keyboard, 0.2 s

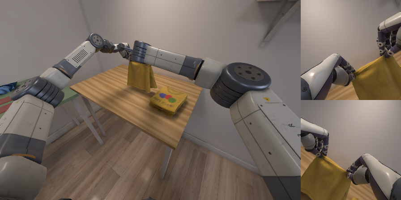R -19 217 603, -3 84 54, 34 -50 80, 1, tips 16 41 124, 22 54 127, 5 58 125, -12 49 121, -28 50 109. L -128 216 683, 41 85 32, -53 51 -67, 0, tips 16 -38 124, 22 -53 126, 4 -54 126, -13 -47 122, -28 -49 109. Base. Head 9 40. Camera 455, 0 64 76, 100 0 0

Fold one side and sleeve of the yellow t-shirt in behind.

R> a1 f7 s1 x1 L> a1 f8 s2 k1 j1 x1
